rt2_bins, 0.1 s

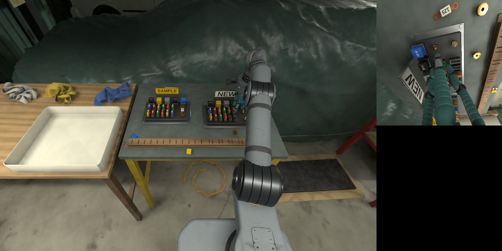R 753 -106 75, 10 4 -99, -86 -50 -11, 41. Base. Head 0 49. Camera 18 168 755, 66 0 -75, 0 -100 0

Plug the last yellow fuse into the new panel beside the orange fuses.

0 121 136 130 128 129 124 173 128 128 128 128 128
